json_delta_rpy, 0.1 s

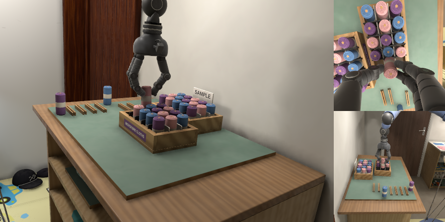R 683 -36 146, -2 0 -100, -100 -6 2, 23, tips 0 -23 176, 15 21 177, -15 24 178. Base. Camera 479 -918 339, 29 92 -28, 96 -28 8

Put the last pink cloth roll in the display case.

{"arm": {"position": {"x": 0.6, "y": 0.4, "z": -9.2}, "grip": 0.05}}
